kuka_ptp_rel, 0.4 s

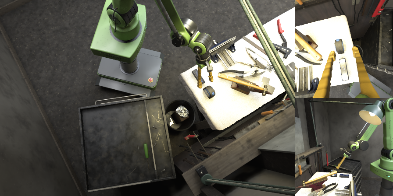R joints 20 10 142 -16 60 30, 583 -258 264, 38 -39 -84, -72 -70 0, 59. Torso joints 276. Camera 354 -632 1326, -5 19 -98, 97 25 -1

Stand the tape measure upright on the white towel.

PTP_REL {A1 4.56, A2 -7.74, A3 -4.83, A4 2.68, A5 -1.14, A6 -5.16}
GRIP(96.0)
